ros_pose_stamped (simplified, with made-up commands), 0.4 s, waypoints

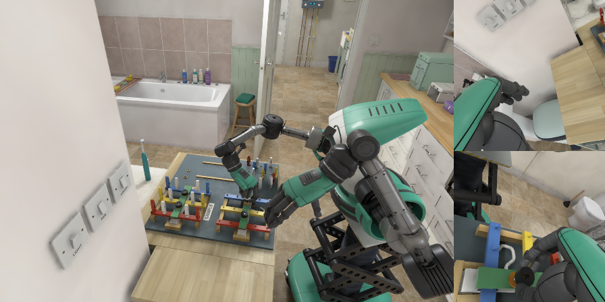R 509 -29 88, 0 1 -100, -75 67 1, 20, tips 15 28 124, 24 62 126, 6 63 125, -10 43 56, -22 42 51. L 472 346 365, 0 0 -100, -100 0 0, 96, tips 15 12 123, 21 -106 124, 4 -106 125, -13 -107 122, -28 -104 102. Base. Camera 671 795 831, -8 -84 -53, -100 9 1
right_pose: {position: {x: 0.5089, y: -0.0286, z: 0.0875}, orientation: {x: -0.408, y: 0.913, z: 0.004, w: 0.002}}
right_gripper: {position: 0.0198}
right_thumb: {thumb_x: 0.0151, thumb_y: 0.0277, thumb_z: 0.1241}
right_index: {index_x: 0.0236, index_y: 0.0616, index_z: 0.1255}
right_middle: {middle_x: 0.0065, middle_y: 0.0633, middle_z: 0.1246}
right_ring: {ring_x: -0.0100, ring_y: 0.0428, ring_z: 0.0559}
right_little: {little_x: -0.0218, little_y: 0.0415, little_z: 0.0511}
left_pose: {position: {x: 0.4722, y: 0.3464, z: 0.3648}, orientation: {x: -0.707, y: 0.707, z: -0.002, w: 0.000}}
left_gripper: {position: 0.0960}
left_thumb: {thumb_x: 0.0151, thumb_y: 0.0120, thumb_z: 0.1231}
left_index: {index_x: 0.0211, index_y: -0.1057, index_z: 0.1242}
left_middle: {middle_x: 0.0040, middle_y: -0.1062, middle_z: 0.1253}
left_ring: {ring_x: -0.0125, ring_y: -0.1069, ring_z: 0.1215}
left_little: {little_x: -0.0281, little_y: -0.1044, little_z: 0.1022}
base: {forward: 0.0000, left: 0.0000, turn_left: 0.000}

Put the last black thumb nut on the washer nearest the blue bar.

right_pose: {position: {x: 0.5075, y: -0.0305, z: 0.0858}, orientation: {x: -0.408, y: 0.913, z: -0.002, w: 0.002}}
right_gripper: {position: 0.0051}
right_thumb: {thumb_x: 0.0170, thumb_y: 0.0471, thumb_z: 0.1178}
right_index: {index_x: 0.0226, index_y: 0.0518, index_z: 0.1225}
right_middle: {middle_x: 0.0061, middle_y: 0.0536, middle_z: 0.1207}
right_ring: {ring_x: -0.0102, ring_y: 0.0431, ring_z: 0.0557}
right_little: {little_x: -0.0214, little_y: 0.0415, little_z: 0.0510}
left_pose: {position: {x: 0.4721, y: 0.3463, z: 0.3649}, orientation: {x: -0.707, y: 0.707, z: -0.002, w: 0.000}}
